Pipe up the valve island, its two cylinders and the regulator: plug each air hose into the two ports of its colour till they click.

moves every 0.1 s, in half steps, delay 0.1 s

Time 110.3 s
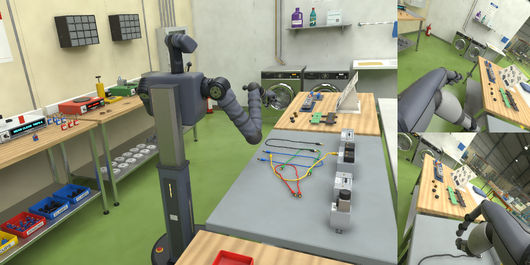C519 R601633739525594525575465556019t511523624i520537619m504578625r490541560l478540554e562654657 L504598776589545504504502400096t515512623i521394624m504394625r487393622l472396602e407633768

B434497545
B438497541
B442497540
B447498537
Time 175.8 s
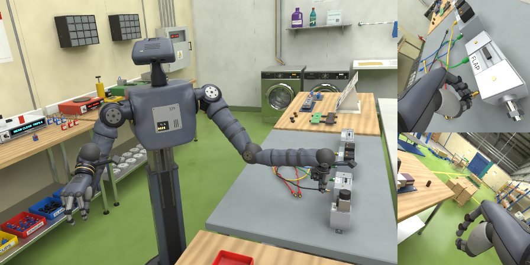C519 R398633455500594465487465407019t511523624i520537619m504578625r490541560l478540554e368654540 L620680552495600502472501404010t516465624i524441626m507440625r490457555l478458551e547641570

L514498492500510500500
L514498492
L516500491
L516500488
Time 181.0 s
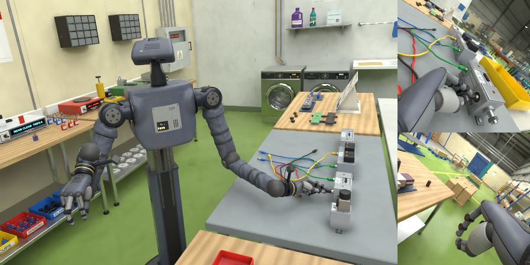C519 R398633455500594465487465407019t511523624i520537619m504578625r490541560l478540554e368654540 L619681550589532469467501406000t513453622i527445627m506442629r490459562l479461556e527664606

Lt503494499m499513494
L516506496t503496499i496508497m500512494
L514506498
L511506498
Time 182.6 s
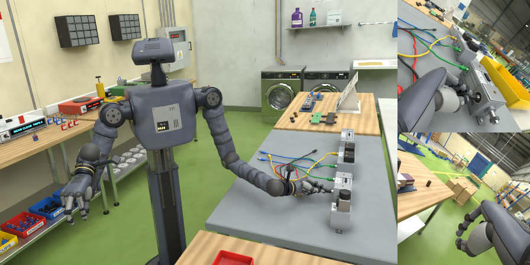C519 R398633455500594465487465407019t511523624i520537619m504578626r490541560l478540554e368654540 L619681550589535469467501406000t513454623i526446627m507443629r490459562l479461556e526664607

L503492497521502543500t502522501i499485499m500486497
L500488500524502546500t502524502i499485499m500485498r500500502l500500502e519492474
L493478504520504530500t500514501i499487499m500486499r500501502e517494492
L484464504518512511500i498495499m500494499
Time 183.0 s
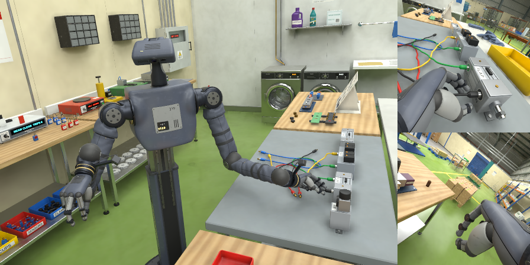C519 R398634455500594465487465407019t511523624i520537619m504578625r490541560l478540554e368654540 L619680550574563476465505407029t515475624i525431626m506431625r490459565l478461558e528663603

L469444499528528504500i499500500m500499500l501500501
L458424496539540504500m500502500
L457422489544546503500
L460430483542550504500i500501500e532488546
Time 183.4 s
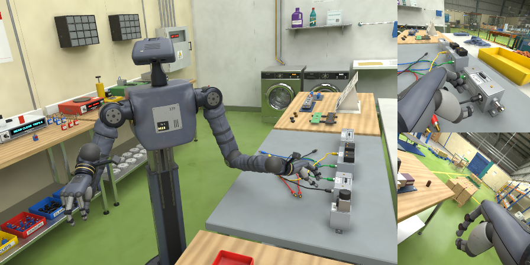C519 R398634455500594465487465407019t511523624i520537619m504578625r490541560l478540554e368654540 L611667550566571476445524420034t515477624i523429625m506428625r490460566l479461559e530663609

L461436479539552504500m500501501e540484542
L465440475538552503500e544482533
L470444468537554504500e547478521
R500498500 L476444460534556504500e553472510
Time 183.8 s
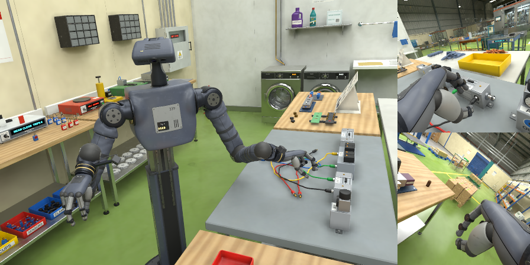C519 R398634455500594465487465407019t511523624i520537619m504578625r490541560l478540554e368654540 L602654545554580475420541457033t515477624i523429625m506430626r490460566l479461559e538660617

L485446451532556503500e558468501
L491450446530556502500e560464494
L490454449528558504500e560460496
L483454461525560504500e555458506
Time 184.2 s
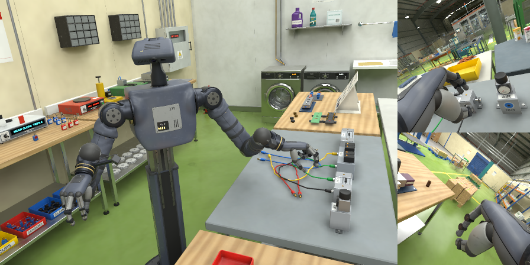C519 R398633455500594465487465407019t511523624i520537619m504578626r490541560l478540554e368654540 L599643534541588475410544504033t515477624i523429625m506430626r490460566l479461559e550653617

L467458485523560504500e547460527
L453464505518558505500
L455476520514546503500
L467486520508530503500
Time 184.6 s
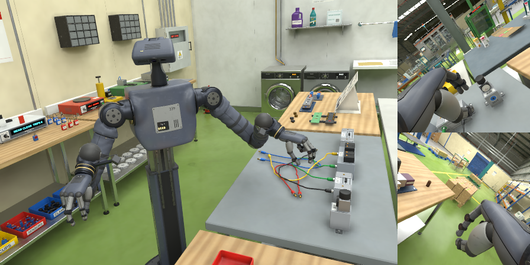C519 R398633455500594465487465407019t511523624i520537619m504578626r490541560l478540554e368654540 L590634532528593475421537548033t515477624i523429625m506430626r490460566l479461559e560644622

L483494511504514502500
hold
hold
hold
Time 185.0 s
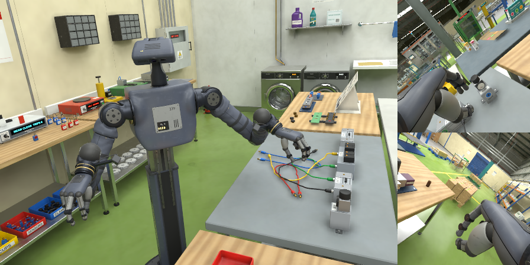C519 R398633455500594465487465407019t511523624i520537619m504578626r490541560l478540554e368654540 L587633534526593475426535557033t515477624i523429625m506430626r490460566l479461559e562642627

L500500500
hold
B499500497
B499500490
B500500478
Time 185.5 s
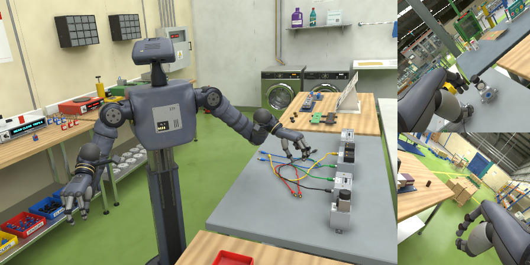C519 R398633455499594465487465407019t511523624i520537619m504578626r490541560l478540554e368654540 L587633533525594475425535557033t515477624i523429625m506430626r490460566l479461559e562642626

B500500466
R497502500 L497500497 B500500456
L497500497 B500500447
R496500501 B500500439
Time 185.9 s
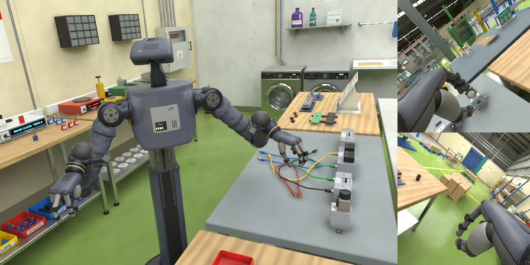C519 R384633460496594465478465409019t511523624i520537619m504578625r490541560l478540554e362654548 L579634521523594473431535563033t515477624i523429625m506430626r490460566l479461559e563642616

L499498499 B500500433
L499498499500502500500 B500500428
B500500424
B500500422
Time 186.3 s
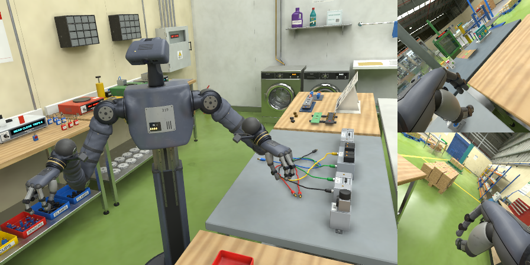C519 R356633475489594466461465415019t511523624i520537619m504578626r490541560l478540554e351654566 L559633496517594469445535576033t515477624i523429625m506430626r490460566l479461559e562642592

L499500501 B500500421
B500500422
B500500424
B500500428
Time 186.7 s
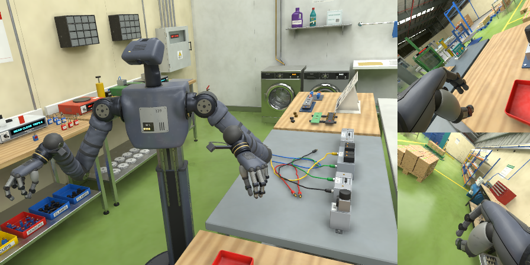C519 R327633500482594470442465427019t511523624i520537619m504578626r490541560l478540554e344654589 L529633472509594466465535587033t515477624i523429625m506430626r490460566l479461559e556642565

B500500434
B500500442
B500500450
L503500500 B500500459
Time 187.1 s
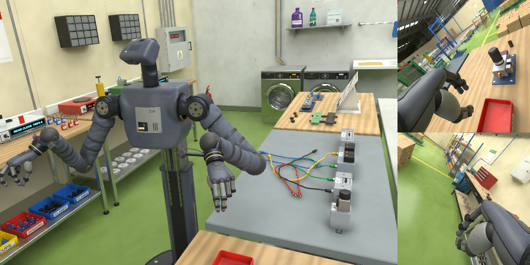C519 R308634526476594474428465440019t511523624i520537619m504578625r490541560l478540554e343654610 L500633458502594465483535592033t515477624i523429625m506430626r490460566l479461559e545642544

R501500499 B500500469
L503500500 B500500480
R503498497 L503500500 B500500491
R503498497 L504500502500498500500 B498500498
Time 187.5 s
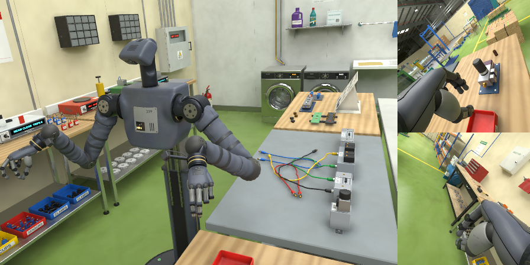C519 R301634540474594476423465447019t511523624i520537619m504578625r490541560l478540554e343654620 L486633454499594465492535593033t515477624i523429625m506430626r490460566l479461559e538642535

B493500501
B487500501
B481500500
B475500500
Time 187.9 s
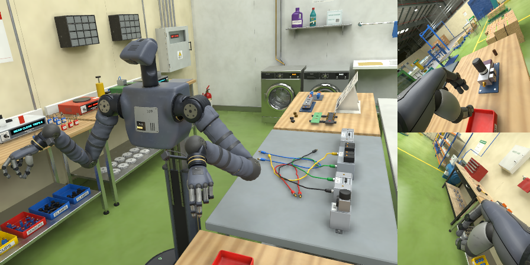C519 R302634542474594477422465447019t511523624i520537619m504578625r490541560l478540554e345654623 L487634455499594465492535593033t515477624i523429625m506430626r490460566l479461559e539642537

B469500500
B464500500
B459500500
B454500500
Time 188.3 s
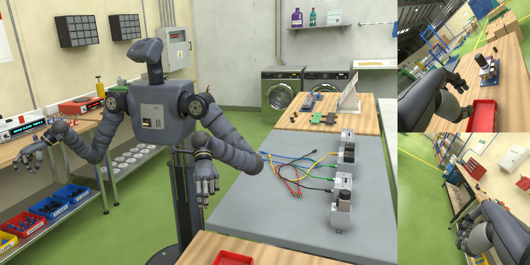C519 R307634554474594477422465448019t511523624i520537619m504578626r490541560l478540554e350654635 L492634467499594465492535593033t515477624i523429625m506430626r490460566l479461559e544642548

B449500501
B445500501
B441500500
B437500500
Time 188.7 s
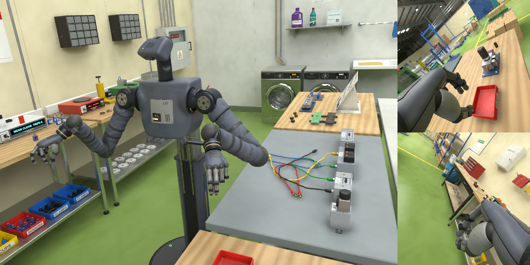C519 R317634574474594477422465447019t511523624i520537619m504578625r490541560l478540554e359654654 L502634487499594465492535593033t515477624i523429625m506430626r490460566l479461559e554642568

B434500500
B432500500
B430500500
B428500500
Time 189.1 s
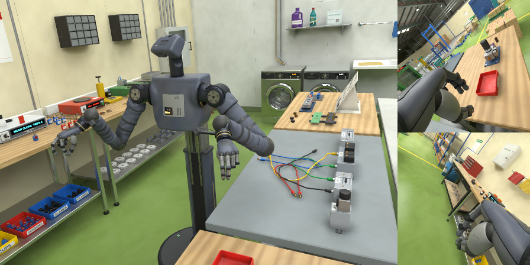C519 R329633600474594477422465447019t511523624i520537619m504578626r490541560l478540554e372654680 L514633513499594465492535593033t515477624i523429625m506430626r490460566l479461559e566642594

B427500500
B426500500
B426500501
B427500501
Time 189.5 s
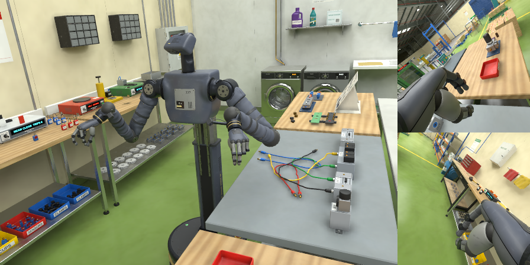C519 R343633628474594477422465447019t511523624i520537619m504578626r490541560l478540554e385654708 L527633541499594465492535593033t515477624i523429625m506430626r490460566l479461559e580642622

B427500500
B428500500
B430500500
B433500500
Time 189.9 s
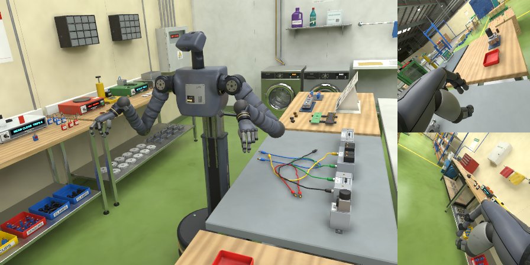C519 R356633657474594477423465447019t511523624i520537619m504578625r490541560l478540554e399654737 L541633570499594465491535593033t515477624i523429625m506430626r490460566l479461559e593642651

B435500500
B438500500
B441500500
B445500500
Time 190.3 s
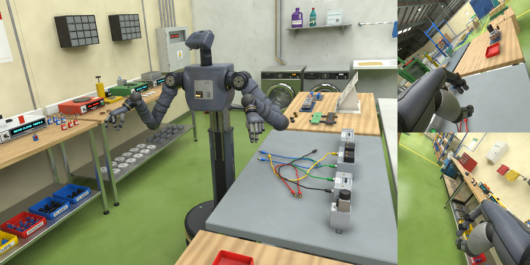C519 R368633683474594476423465447019t511523624i520537619m504578626r490541560l478540554e411654762 L554633596499594465491535593033t515477624i523429625m506430626r490460566l479461559e606642677

B450500501
B455500501
B459500500
B464500500
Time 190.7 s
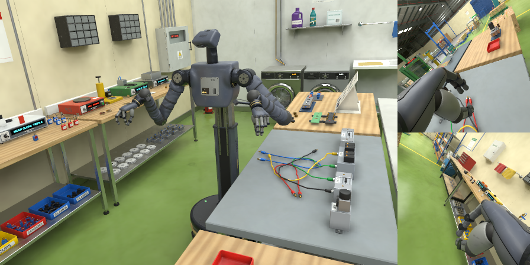C519 R378633703473593476423465447019t511523624i520537619m504578626r490541560l478540554e420654782 L563633617499593464491535593033t515477624i523429625m506430626r490460566l479461559e615642697

B470500500
B476500500
B482500500
B487500500
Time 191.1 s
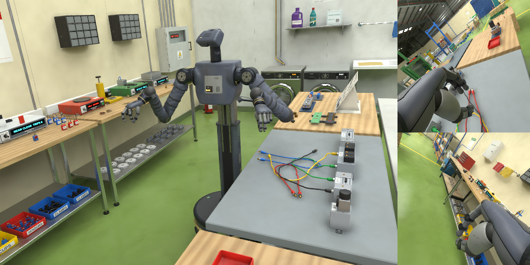C519 R384633715473593476423465447019t511523624i520537619m504578625r490541560l478540554e426654795 L569633629499593464491535593033t515477624i523429625m506430626r490460566l479461559e621642710

B493500500
B498500501
B500500504
B500500509
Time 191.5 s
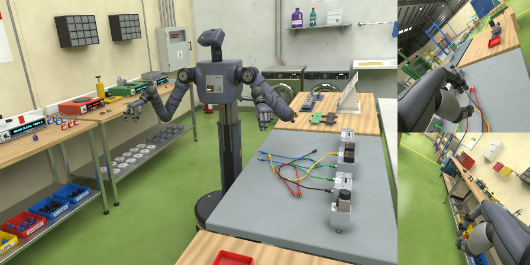C519 R386633718474593476423465447019t511523624i520537619m504578626r490541560l478540554e428654798 L571633632499593465491535593033t515477624i523429625m506430626r490460566l479461559e623642713

B500500515
B501500520
B500500525
R500500497 L501500499 B500500530
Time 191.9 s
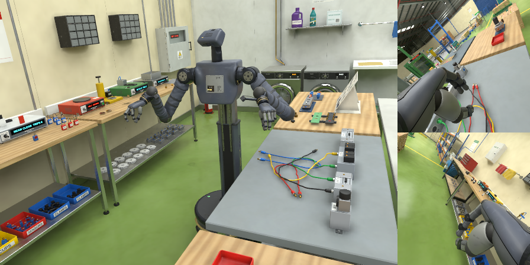C519 R388633712475594475425465444019t511523624i520537619m504578625r490541560l478540554e427654794 L577633633500594465488535593033t515477624i523429625m506430626r490460566l479461559e625642716

B500500534
B500500538
L501500501 B500500543
R503500500 B500500548
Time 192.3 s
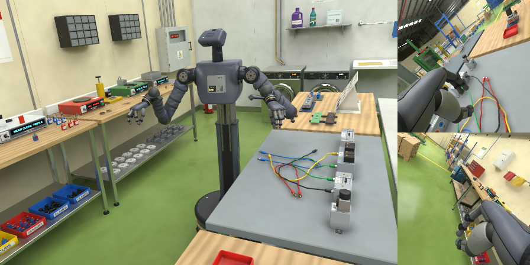C519 R396633698477594473431465437019t511523624i520537619m504578626r490541560l478540554e427654783 L592633639504594465478535591033t515477624i523429625m506430626r490460566l479461559e632642726

B500500552
B500500555
L501500501 B500500559
B500500562
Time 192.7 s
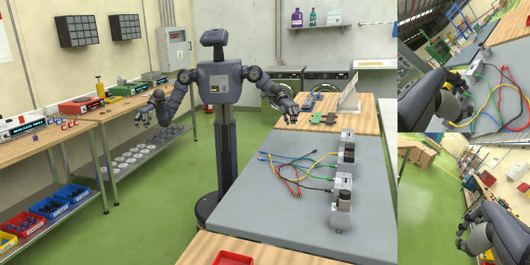C519 R412634678482594470441465427019t511523624i520537619m504578626r490541560l478540554e429654767 L614633650509594466465535587033t515477624i523429625m506430626r490460566l479461559e640642743

B500500566
B500500569
R501500499 B500500572
B500500575
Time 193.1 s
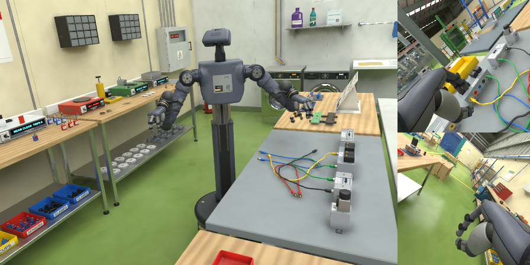C519 R435634657488594467457465417019t511523624i520537619m504578625r490541560l478540554e434654748 L639633669516594468448535578033t515477624i523429625m506430626r490460566l479461559e646642766

L501500501 B500500578
B500500580
B500500581
B500500583
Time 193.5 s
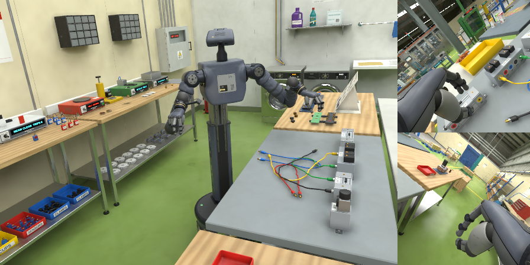C519 R468634638496594465477465409019t511523624i520537619m504578625r490541560l478540554e446654726 L663633698523594473432535564033t515477624i523429625m506430626r490460566l479461559e648642793

B500500585
B500500586
B500500586
B500500587
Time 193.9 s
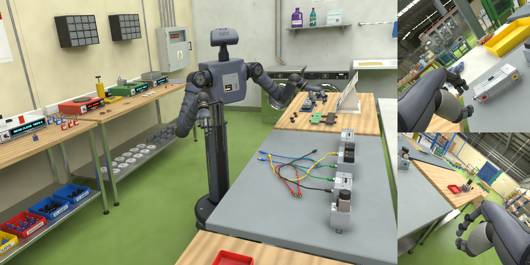C519 R507634627505594465501465406019t511523624i520537619m504578625r490541560l478540554e464654707 L681633734529594480418535545033t515477624i523429625m506430626r490460566l479461559e642642823

B500500588
B500500588
B500500587
B500500586
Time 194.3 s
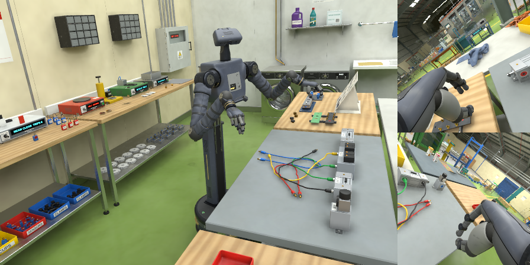C519 R549634627514594468525465410019t511523624i520537619m504578626r490541560l478540554e487654692 L689633775533594488409535521033t515477624i523429625m506430626r490460566l479461559e628642850

B500500585
B500500584
B500500583
B500500581
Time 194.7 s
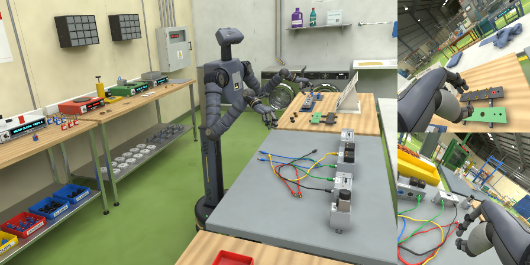C519 R589634637522594472548465419019t511523624i520537619m504578626r490541560l478540554e512654684 L687633816535594497406535498033t515477624i523429625m506430626r490460566l479461559e609642873

B500500579
B500500576
B500500573
B500500571
